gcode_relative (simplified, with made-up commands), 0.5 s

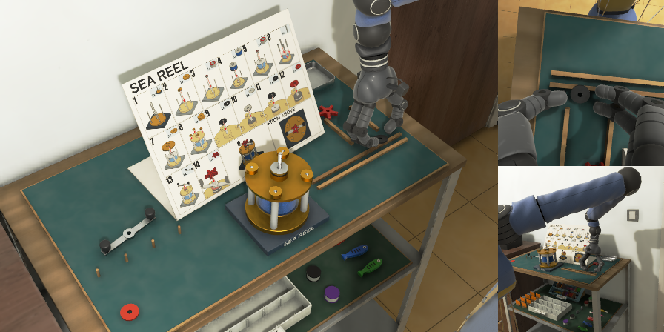R 611 -379 21, -29 5 -95, 11 99 2, 43, tips 0 -34 159, 15 31 160, -15 32 161. Base. Camera 54 594 1039, 49 -49 -72, -70 -72 1

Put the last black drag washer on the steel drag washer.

G91 G1 X-1.6 Y0.2 Z-3.3 A0.0 B0.0 C0.0 S34.1
M100 (thumb) 0.0 6.4 -0.4
M100 (index) 0.0 -4.4 0.1
M100 (middle) 0.0 -4.6 -0.3
